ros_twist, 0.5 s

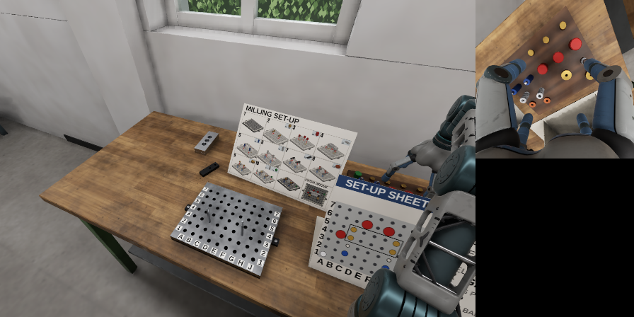R 682 -137 1010, 2 0 -100, -98 -21 -1, 143, tips 0 -80 158, 81 0 158, 0 81 158, -81 0 158. Base. Head 24 43. Camera 15 197 1552, 67 30 -68, 41 -91 0

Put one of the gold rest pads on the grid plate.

twist: {linear: {x: 0.009, y: -0.026, z: 0.003}, angular: {x: -0.04, y: -0.09, z: 0.70}}
gripper: {position: 0.102}
thumb: {thumb_x: 0.000, thumb_y: 0.037, thumb_z: 0.001}
index: {index_x: -0.035, index_y: 0.000, index_z: 0.001}
middle: {middle_x: 0.000, middle_y: -0.035, middle_z: 0.001}
ring: {ring_x: 0.035, ring_y: 0.000, ring_z: 0.001}
cmd_vel: {linear: {x: 0.000, y: 0.000}, angular: {z: 0.000}}
head: {pan: 0.00, tilt: 0.00}
